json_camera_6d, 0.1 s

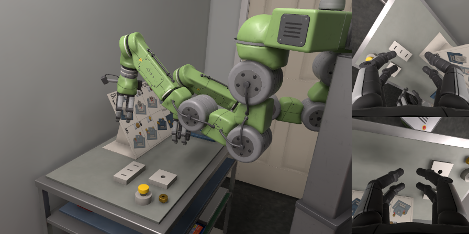R 24 87 1166, -5 93 36, -30 33 -89, 26, tips 19 -21 147, 18 21 146, -18 21 147, -18 -21 146. L -193 -13 1067, -22 86 45, -17 -49 85, 59, tips 18 38 147, 18 -38 147, -18 -38 147, -18 38 147. Base. Camera 644, 5 -93 -36
{"right": {"position": [0.024, 0.087, 1.166], "rotation": [0.952, 0.152, -0.267, -0.304, 0.329, -0.894], "gripper": 0.026, "thumb": [0.019, -0.021, 0.147], "index": [0.018, 0.021, 0.146], "middle": [-0.018, 0.021, 0.147], "ring": [-0.018, -0.021, 0.146]}, "left": {"position": [-0.193, -0.013, 1.067], "rotation": [-0.960, -0.106, -0.258, -0.175, -0.492, 0.853], "gripper": 0.059, "thumb": [0.018, 0.038, 0.147], "index": [0.018, -0.038, 0.147], "middle": [-0.018, -0.038, 0.147], "ring": [-0.018, 0.038, 0.147]}, "base": [0.000, 0.000, 0.000]}

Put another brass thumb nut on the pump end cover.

{"right": {"position": [0.025, 0.087, 1.166], "rotation": [0.952, 0.152, -0.267, -0.304, 0.330, -0.894], "gripper": 0.026, "thumb": [0.019, -0.021, 0.147], "index": [0.018, 0.021, 0.147], "middle": [-0.018, 0.021, 0.147], "ring": [-0.018, -0.021, 0.147]}, "left": {"position": [-0.192, -0.013, 1.066], "rotation": [-0.960, -0.105, -0.258, -0.175, -0.492, 0.853], "gripper": 0.060, "thumb": [0.018, 0.038, 0.147], "index": [0.018, -0.038, 0.147], "middle": [-0.018, -0.038, 0.147], "ring": [-0.018, 0.038, 0.147]}, "base": [-0.008, 0.001, 0.120]}
